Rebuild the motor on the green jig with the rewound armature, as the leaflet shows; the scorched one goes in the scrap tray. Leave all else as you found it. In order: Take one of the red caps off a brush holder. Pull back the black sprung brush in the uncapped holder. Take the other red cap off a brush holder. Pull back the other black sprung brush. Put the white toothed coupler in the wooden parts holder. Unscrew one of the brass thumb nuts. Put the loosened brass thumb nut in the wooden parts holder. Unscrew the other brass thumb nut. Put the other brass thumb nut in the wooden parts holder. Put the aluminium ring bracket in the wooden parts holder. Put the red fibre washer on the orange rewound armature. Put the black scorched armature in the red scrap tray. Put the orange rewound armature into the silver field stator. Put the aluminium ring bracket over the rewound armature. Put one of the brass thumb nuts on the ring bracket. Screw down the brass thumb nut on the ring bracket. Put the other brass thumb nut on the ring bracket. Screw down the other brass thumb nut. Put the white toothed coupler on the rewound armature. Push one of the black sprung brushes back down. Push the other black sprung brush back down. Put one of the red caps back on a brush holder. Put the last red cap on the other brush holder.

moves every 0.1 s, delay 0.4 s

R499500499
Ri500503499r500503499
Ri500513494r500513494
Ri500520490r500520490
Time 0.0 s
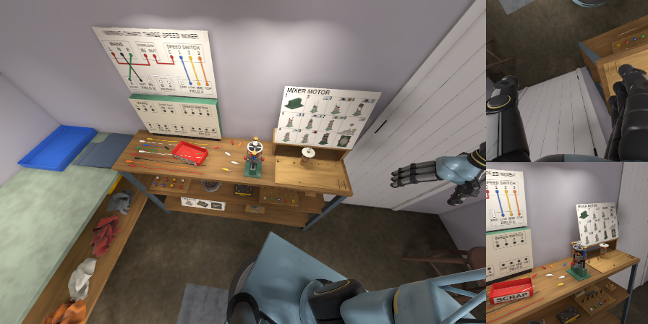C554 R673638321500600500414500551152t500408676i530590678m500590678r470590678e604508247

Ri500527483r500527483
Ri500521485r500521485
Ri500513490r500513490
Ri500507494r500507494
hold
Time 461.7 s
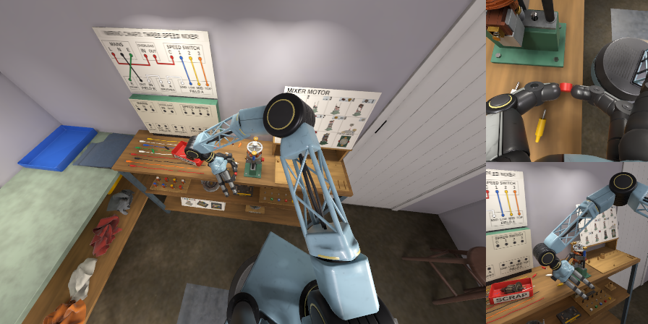C554 R490692370565576494491500400014t500478657i530620661m500516659r470620661e533574340

R508495522499500485500r500492505e469523498
R510495511500499491500i500497502m500493498e481506495
R510495504r500494503e491497496
R507498501e497495497
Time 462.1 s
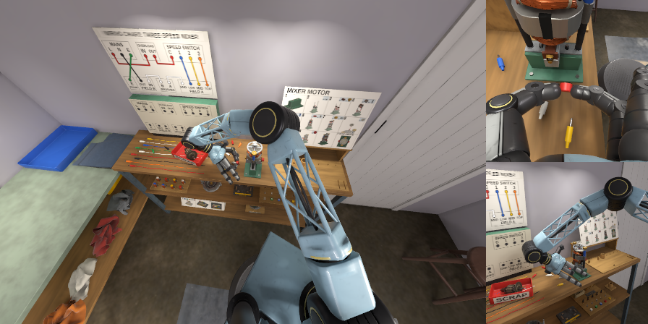C554 R493683383580559491490499401013t500479657i530609670m500515659r470611668e523579339

Rt500505498m500493497r500495502e495497497
Rr500495502
R500500499r500495502e495498497
Re494497496
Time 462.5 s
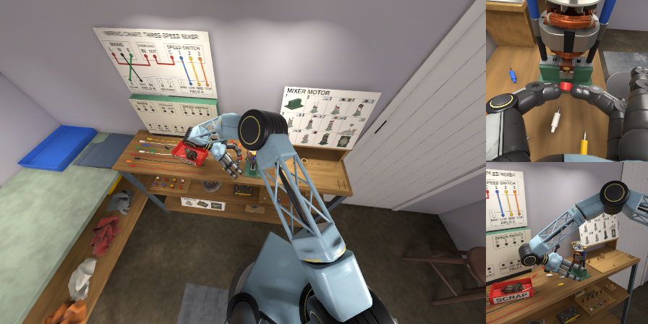C554 R497681388586550491490499401012t500479658i530606671m500515660r470602673e515583338

Re494498496
Re495499497
hold
Re498500499
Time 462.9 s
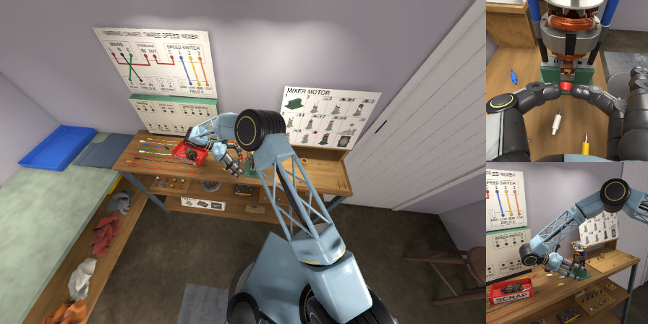C554 R497681388586550491490500401012t500480658i530606672m500515660r470596675e512581336

hold
hold
hold
R506501497499497500500
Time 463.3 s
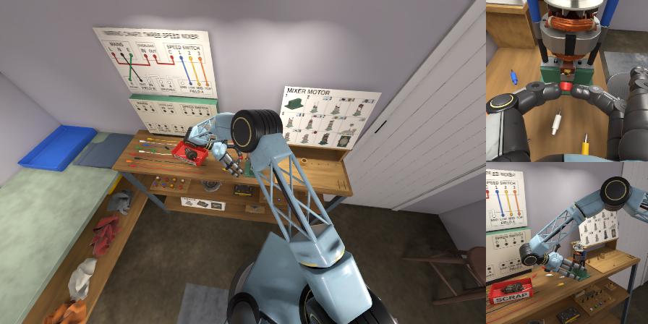C554 R497681388586550491490500401012t500480658i530606672m500515660r470595676e510579334

R510501495498495500500
R511500496499496501500
R507498498
R504498499500500500500
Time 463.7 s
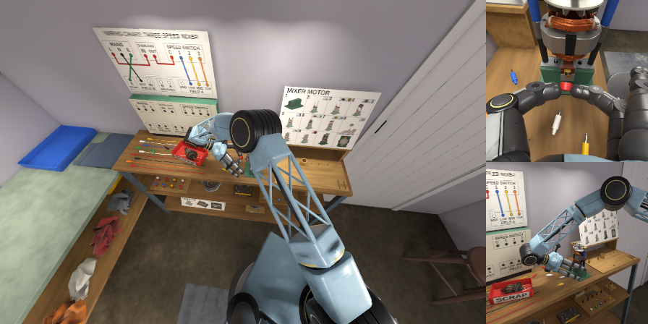C554 R497681388586550492490500400012t500480658i530606672m500515660r470595676e509579333

R501498499
R500498499500500501500
R501498499500500503500
R501498498501500508500
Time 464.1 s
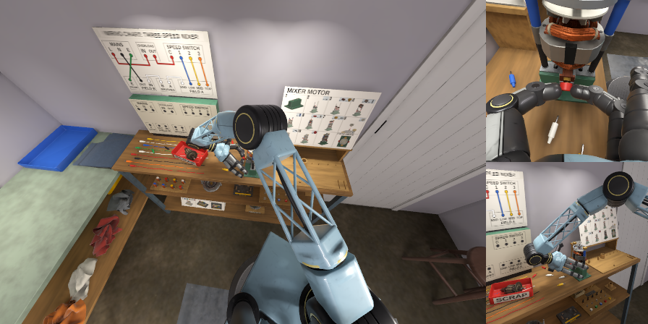C554 R501681388586550495495498400012t500480658i530606672m500515660r470595676e512575333

R501498498502500512500
R502498498502500515500
R502499499502501516500
R501499499501501516500
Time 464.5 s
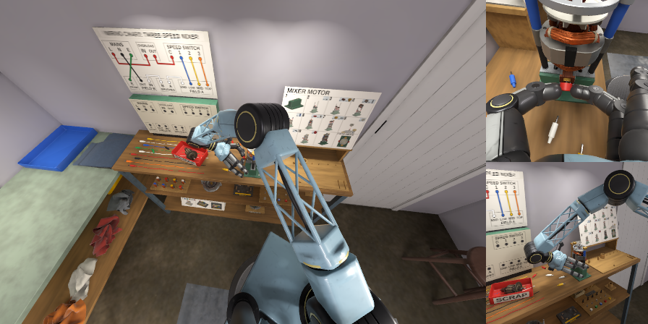C554 R501680388585553495495498400012t500480658i530606672m500515660r470595676e513573332

R501499499501500514500
R501500499501500509500
hold
hold
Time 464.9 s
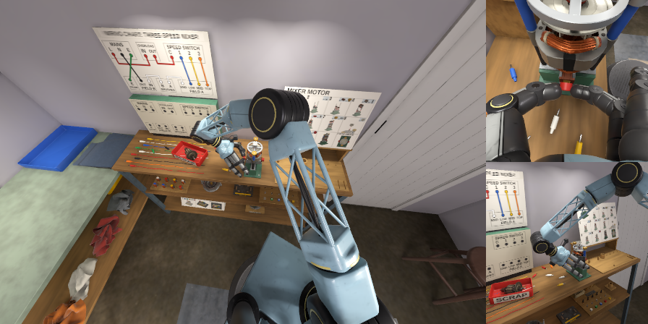C554 R502680388572569496495500400012t500480658i530606672m500515660r470595676e522563331

hold
hold
hold
hold
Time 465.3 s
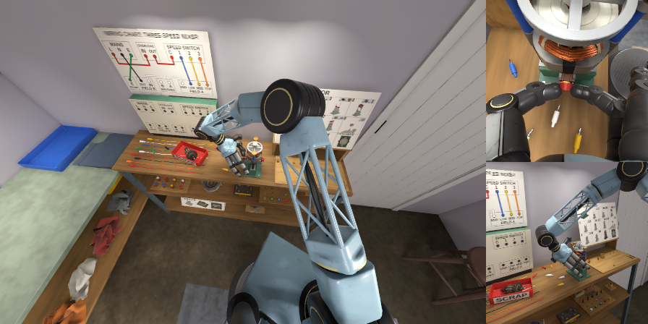C554 R502679388564576497495500400012t500480658i530606672m500515660r470595676e529558330

R502501499
hold
R502502499
R502502498
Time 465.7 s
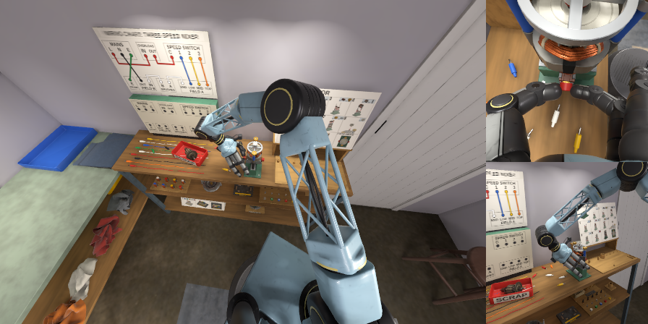C554 R502679388564577497495500400012t500480657i530606672m500515660r470595676e529558330

R503502498
hold
R503502499
R500501499
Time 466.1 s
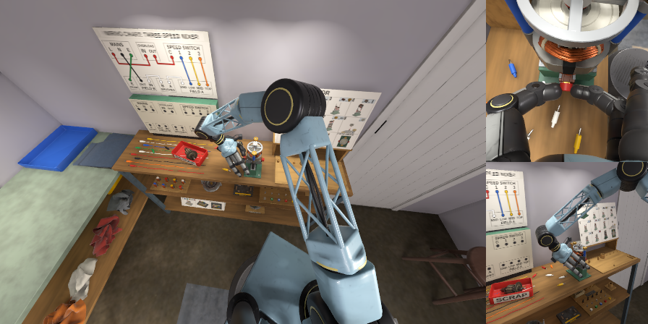C554 R502680388564577497495500400012t500480657i530606672m500515660r470595676e530558330

hold
hold
hold
hold
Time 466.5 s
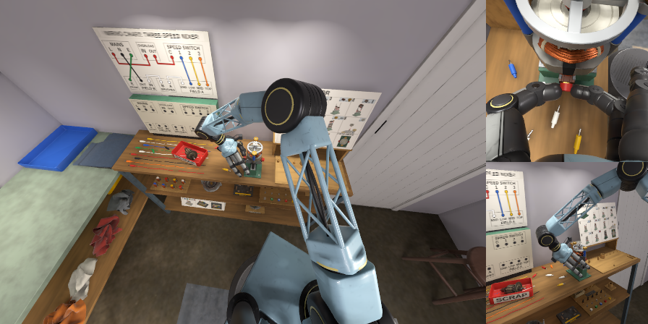C554 R502679388564577497495500400012t500480657i530606672m500515660r470595676e530558330

hold
R501502499
hold
hold
R502502498
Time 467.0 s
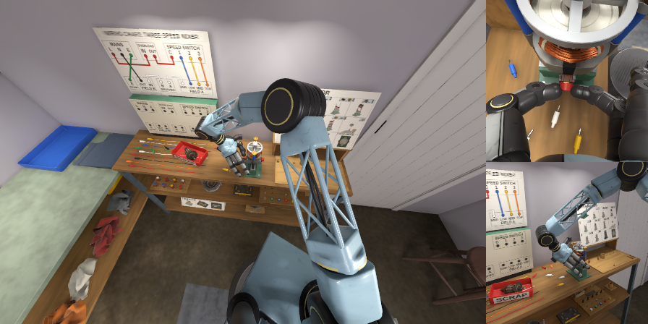C554 R502679388564577497495500400012t500480657i530606672m500515660r470595676e530558330

hold
R502501499
Rm500492496
hold
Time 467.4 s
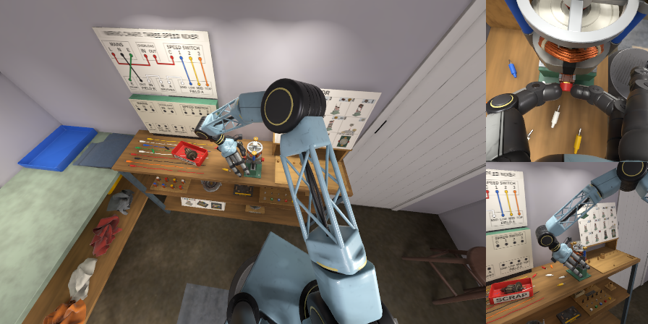C554 R502679388564577497495500400012t500480657i530606672m500515660r470595676e530558330

hold
R502502498
hold
hold
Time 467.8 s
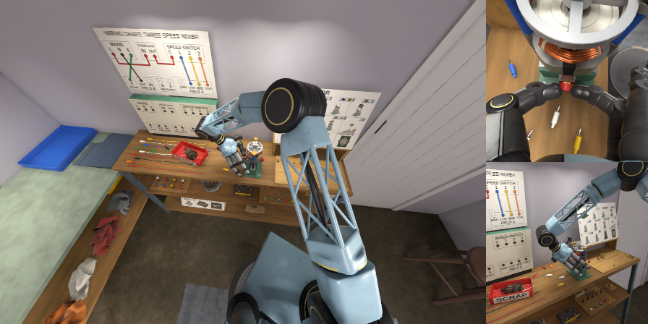C554 R502679388564577497495500400012t500480657i530606672m500515660r470595676e530558330

R503502499
hold
hold
hold
R503502498
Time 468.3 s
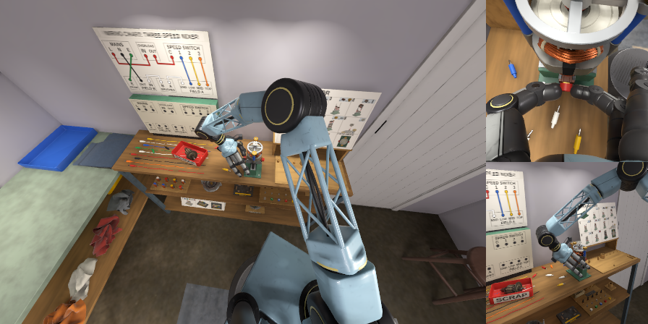C554 R502679387564577497495500400012t500480657i530606672m500515660r470595676e530557330

hold
hold
hold
R499502499
R495502499
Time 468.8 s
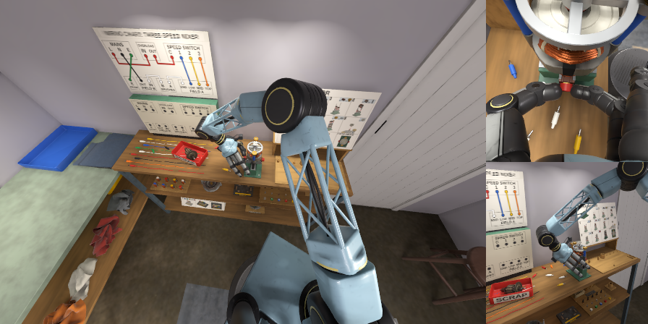C554 R503679388564577497495500400012t500480657i530606672m500515660r470595676e530557330

R489504495500500501500
R485506488500501502500
R482510475500502503500
R481514466501503505500
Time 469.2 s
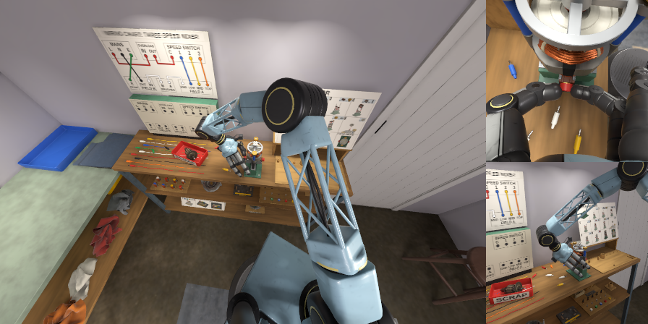C554 R502679388564577497495500400012t500480657i530606672m500515660r470595676e530557330

R480519462501503506500
R482522465500503505500
R488526477500502503500
R495526490
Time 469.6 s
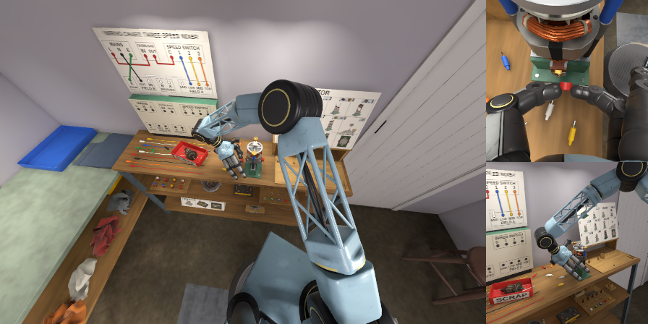C554 R497682382562578496494500400011t500480658i530606672m500515660r470595676e528558329

R499521497
R500514499499500501500t500504499m500493497
R500508499t500502499i500501499m500496498r500501500
Ri500503498r500505498
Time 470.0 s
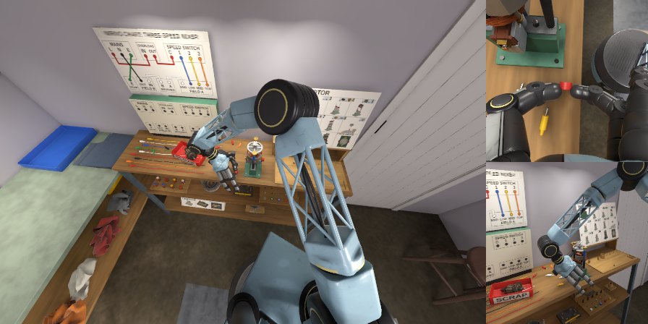C554 R490690370557582495490500400011t500480658i530606672m500515660r470595676e525558329

Rt500502499i500504497r500508496
Rr500508496
Rr500506497
R500501499
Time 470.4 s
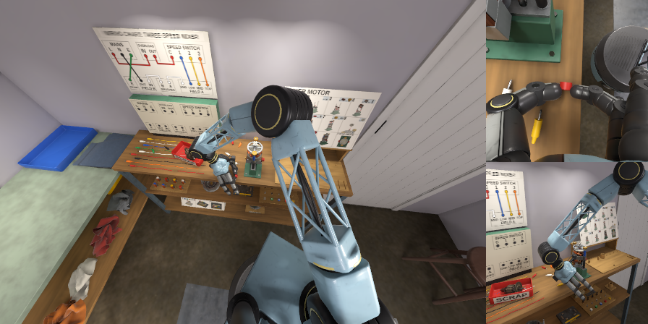C554 R490698368556582494490499401012t500480658i530606672m500515660r470596676e524562331

R499502499i500499500r500502498
R499503499
R500503499i500498501m500497498r500502499
R500503499
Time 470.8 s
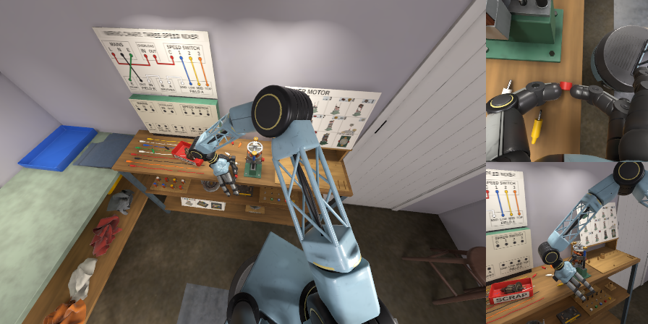C554 R490698368556583494490499401012t500480658i530609669m500515660r470604672e524562331

R500503499
R500503499
R500500499
Ri500499500m500496499r500499500
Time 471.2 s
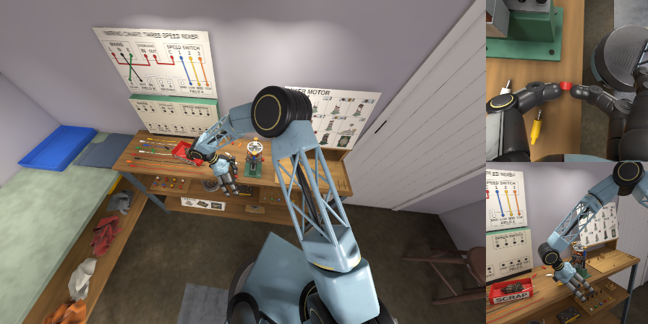C554 R489699368556583494490499401012t500480658i530608669m500515660r470606670e524562331

Ri500499501r500498501
Ri500499501
hold
hold
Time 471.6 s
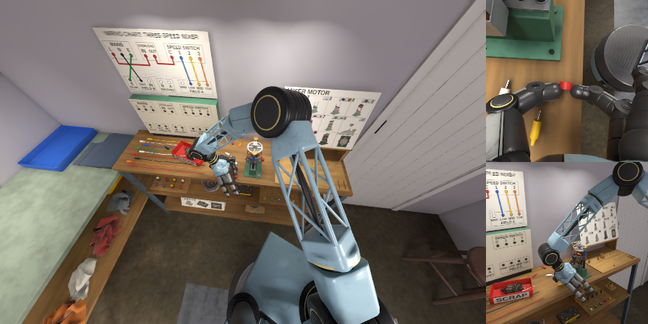C554 R489699368556583494490500400012t500480658i530607670m500515659r470607670e524563331

R500501499
R500502499501500500500i500501499r500501499
R500503499
R500500499500500500500
Ri500499500r500499501
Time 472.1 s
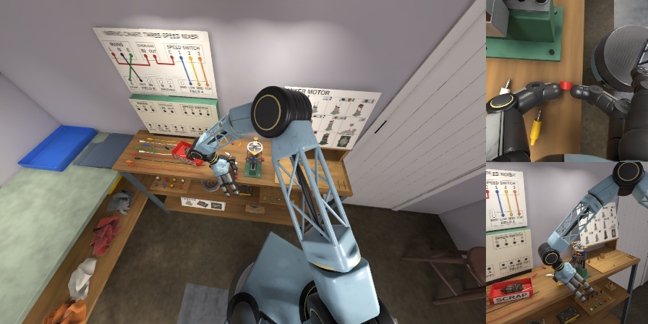C554 R489699368556583494490499400012t500480658i530606671m500515660r470606671e524563331

Ri500498501r500498501
hold
Ri500498501r500498501
hold
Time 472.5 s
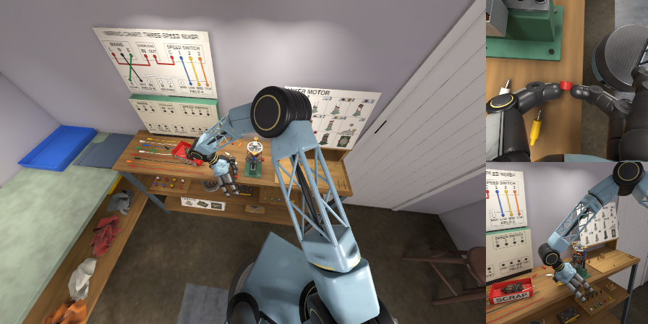C554 R489699369556583495490500400012t500480658i530606670m500515660r470606670e524562331

Rm500497498
Rt500501500i500501500m500499500
Rt500499500m500501500
R500501499501500500500r500501500
Rt500498500m500501500
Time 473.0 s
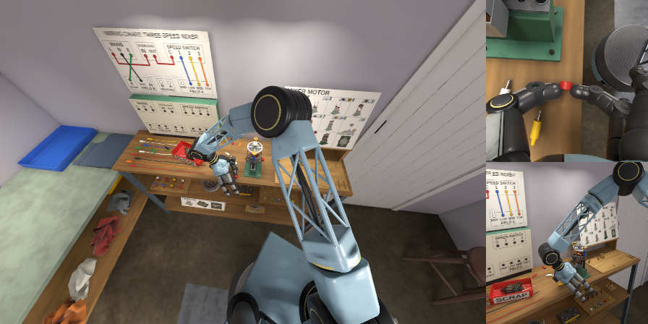C554 R489699368556583494490500400012t500480658i530604671m500515660r470604672e524562331

Rm500501500
Rt500496500m500503500
Rt500494500i500506496m500508500r500506496
R499500499i500513491m500508500r500513491
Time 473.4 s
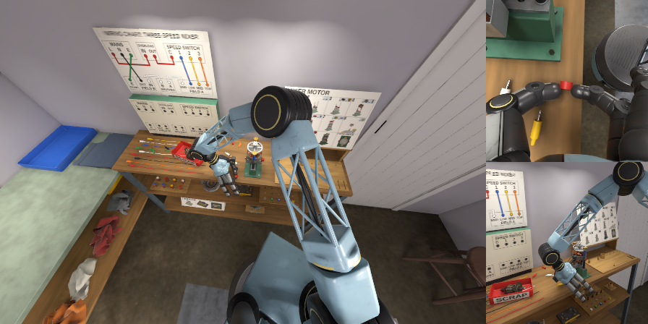C554 R489699368556583495490500400014t500479658i530605671m500516660r470605671e524562331

Rt500497500i500515489r500515490
Ri500512491r500512491
Ri500508494r500507494
Ri500505496r500504496
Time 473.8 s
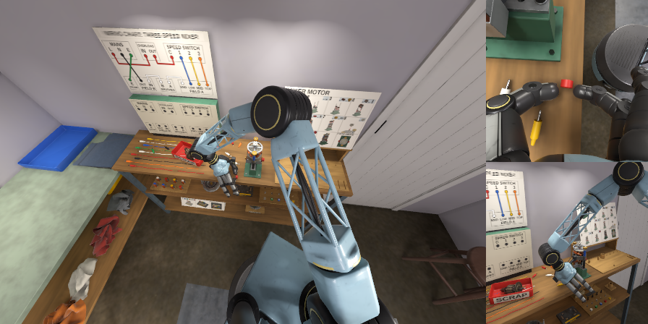C554 R489699368556583495490501401023t500475658i530608669m500521660r470608670e524562331

Rr500503497
hold
hold
R500499499
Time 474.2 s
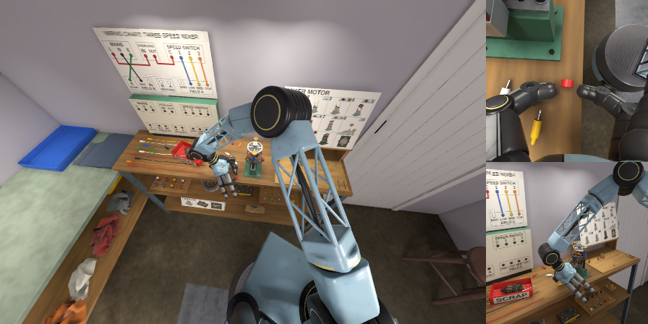C554 R489699368556583495490501401029t500473658i530623658m500525660r470622659e523562331

R500494499500500499500
R500488499500500498500
R499486499499500494500
R498489499499500491500
R498496499499500493500
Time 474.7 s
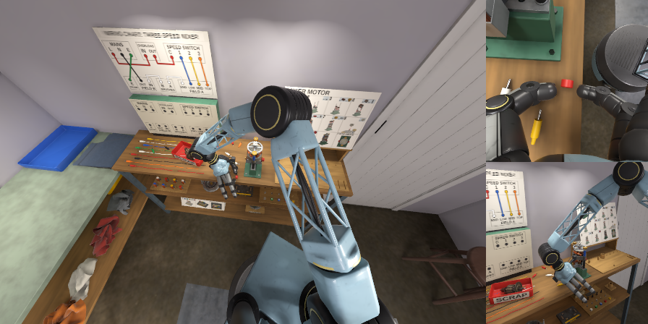C554 R489699368556583495490501401029t500472658i530624657m500525660r470624657e524562331

R500499499
hold
hold
hold
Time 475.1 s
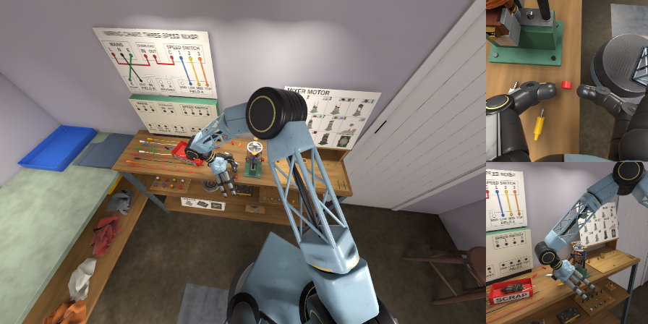C554 R489693368563577494490500400029t500472658i530624657m500525660r470624657e521562329

hold
hold
R500501498
hold
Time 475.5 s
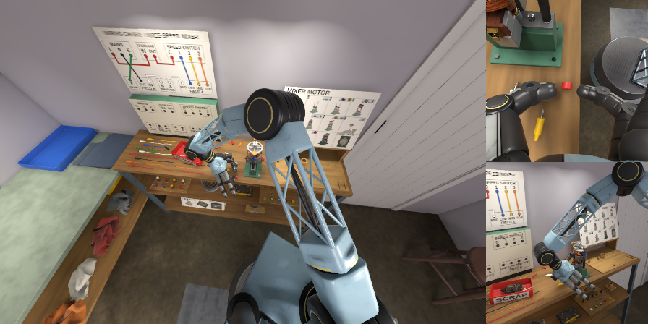C554 R489693368564577494490500401029t500472658i530624657m500525660r470624657e519563329

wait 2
R501502499500501500500
R502503499500502500500
R503505499500502500500
R503506498500502500500
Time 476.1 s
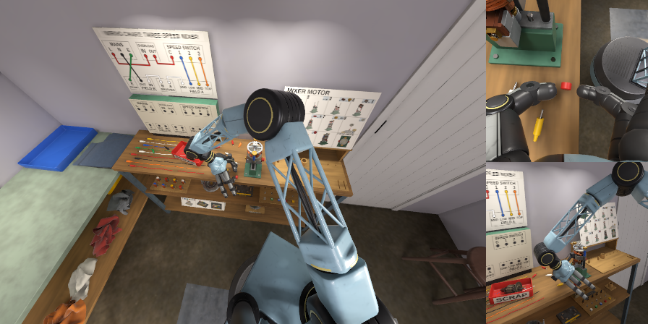C554 R489693368564577494490500400029t500472658i530624657m500525660r470624657e519563329

R503506498500502500500
R502505499
R501506499
R500506499
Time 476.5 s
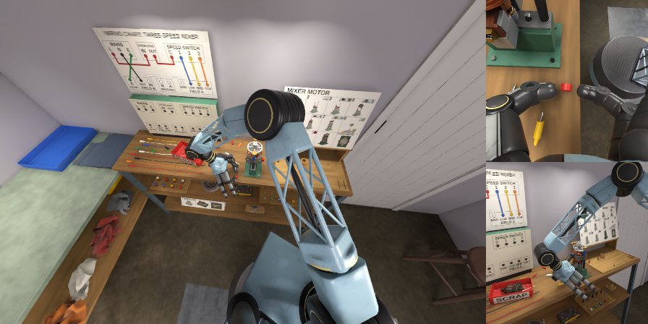C554 R490695368564577492488500401029t500472658i530624657m500525660r470624657e520563330

R499506499
R499505499
R500505499
R500504499
